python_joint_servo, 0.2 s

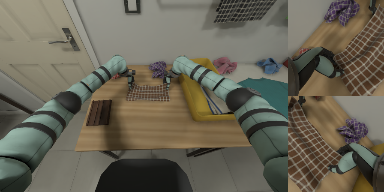R joints 68 36 -56 63 91 -82 53, 604 -147 26, -39 7 -92, 91 18 -37, 25, tips 12 21 104, 18 58 105, 3 58 105. L joints 67 24 -44 56 82 -88 54, 609 82 27, -39 -10 -91, -91 19 37, 26, tips 12 -20 104, 18 -58 105, 4 -59 105. Torso joints 235. Base. Head 0 46. Camera 145 0 550, 59 0 -81, 0 -100 0
right.servo_j([1.193, 0.632, -0.983, 1.103, 1.597, -1.427, 0.928])
right.gripper.move(0.025)
right.move_thumb(0.012, 0.021, 0.104)
right.move_index(0.018, 0.058, 0.105)
right.move_middle(0.003, 0.058, 0.105)
left.servo_j([1.170, 0.410, -0.766, 0.983, 1.431, -1.540, 0.951])
left.gripper.move(0.026)
left.move_thumb(0.012, -0.020, 0.104)
left.move_index(0.018, -0.058, 0.105)
left.move_middle(0.004, -0.059, 0.105)
torso.move(0.235)
base.move(0.000, 0.000, 0.000)
head.move(-0.001, 0.799)

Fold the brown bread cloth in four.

right.servo_j([1.203, 0.638, -0.977, 1.100, 1.610, -1.440, 0.926])
right.gripper.move(0.028)
right.move_thumb(0.012, 0.019, 0.104)
right.move_index(0.018, 0.060, 0.105)
right.move_middle(0.003, 0.060, 0.105)
left.servo_j([1.179, 0.416, -0.759, 0.981, 1.443, -1.553, 0.949])
left.gripper.move(0.028)
left.move_thumb(0.012, -0.019, 0.104)
left.move_index(0.018, -0.060, 0.105)
left.move_middle(0.004, -0.060, 0.105)
